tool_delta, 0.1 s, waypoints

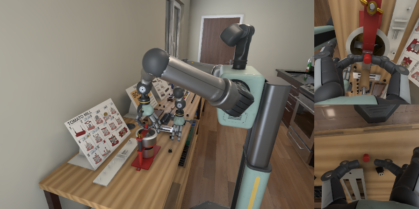R 160 651 1097, 0 100 0, -32 0 -95, 32, tips 0 -26 129, 23 102 129, 0 24 131, -23 96 135. L -57 476 868, 5 100 -2, -94 5 33, 12, tips 0 17 128, 23 -78 145, 0 -12 130, -23 -78 145. Base. Camera 676, 0 36 93, 100 -1 0

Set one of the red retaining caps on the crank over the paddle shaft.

R498501516499499500501t500500500i500500500m500501500r500504496 L500499500498500500488t500500500i500499500m500501500r500500500 B500500500
